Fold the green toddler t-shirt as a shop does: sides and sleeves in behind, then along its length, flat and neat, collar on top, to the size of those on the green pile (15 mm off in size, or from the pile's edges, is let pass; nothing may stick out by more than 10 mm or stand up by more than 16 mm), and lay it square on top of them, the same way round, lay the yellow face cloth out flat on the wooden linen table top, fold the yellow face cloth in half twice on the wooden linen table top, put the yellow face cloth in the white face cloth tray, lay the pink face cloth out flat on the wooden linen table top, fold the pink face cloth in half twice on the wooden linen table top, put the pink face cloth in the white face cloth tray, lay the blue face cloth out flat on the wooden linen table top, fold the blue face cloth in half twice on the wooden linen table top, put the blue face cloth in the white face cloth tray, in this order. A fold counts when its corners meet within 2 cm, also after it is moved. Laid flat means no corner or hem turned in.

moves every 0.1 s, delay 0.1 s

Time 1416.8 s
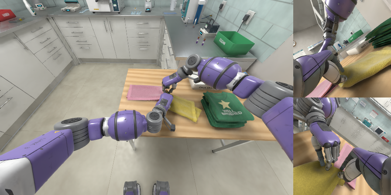C551 R526613351500600500400500500000t515537623i516555624m507545563r490543556e581552289 L527618336526581553465559427004t515467625i516439626m506457574r490460566e432583279 E500552

L499505500t500502500
L500503500t499503500
L500500500t499504500
Lt499505501
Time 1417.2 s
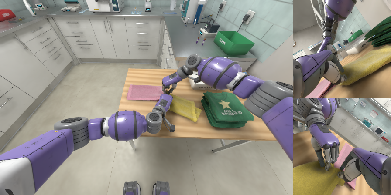C551 R526613351500600500400500500000t515537623i516555624m507545563r490543556e581552289 L527619336526581553465559427002t516465624i516439626m506457574r490460566e432583279 E500552

Lt499506501
hold
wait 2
L505501498t500505502
L511501496
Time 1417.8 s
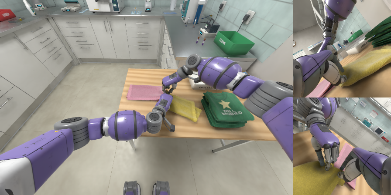C551 R526613351500600500400500500000t515537623i516555624m507545563r490543556e581552289 L527618336526581553465559427004t515467624i516439626m506457574r490460566e432583279 E500552

L514500494
L514500494500501501500t501505501
L514501494
L514501494t502505501
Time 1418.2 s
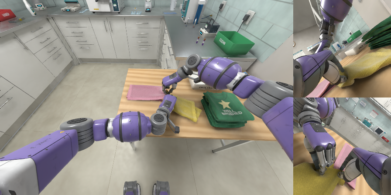C551 R526613351500600500400500500000t516537623i516555624m507545563r490543556e581552289 L532618334525581553464559428005t513467624i516439626m506457574r490460566e437584279 E500552

L515501493t503505501
L514500494
L510500496
Lt504504501
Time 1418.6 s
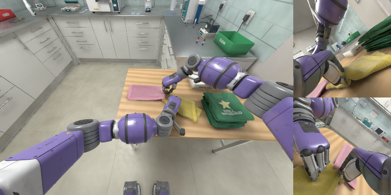C551 R526613350500600500400500500000t516537623i516555624m507545563r490543556e581552289 L537618332525581553463559428006t513469625i516439626m506457574r490460566e440585278 E500552

hold
hold
L499493497e497497503
L497484494i499499499e495495505
L494479492t503503500e492495505
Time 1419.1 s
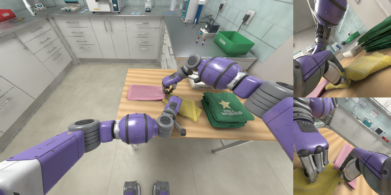C551 R526613351500600500400500500000t515537623i516555624m507545563r490543556e581552289 L537618331526581552463558428007t515469625i516439626m506457574r490460566e441585278 E500552

L492479491500499500500t500501500i500498500e491496503
L487482491497497501500t498498499
L483486490494495502500t498499499i500497500
L475489490491494503500
